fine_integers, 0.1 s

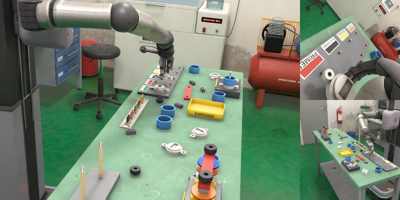R 473 171 62, 0 -1 -100, 17 99 -1, 43, tips 13 11 105, 20 67 106, 5 66 105, -8 36 47. Base. Camera 552 -1277 576, -8 91 -40, 99 12 6
47306,17099,6159,-2692,-31275,106,4310,1316,1120,10457,1981,6737,10553,530,6643,10514,-840,3578,4731,0,0,0

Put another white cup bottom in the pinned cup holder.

47347,19284,6082,-1995,-31367,-15,2832,1412,2939,10159,1890,5848,10459,527,5843,10333,-835,3508,4781,5,-1,0
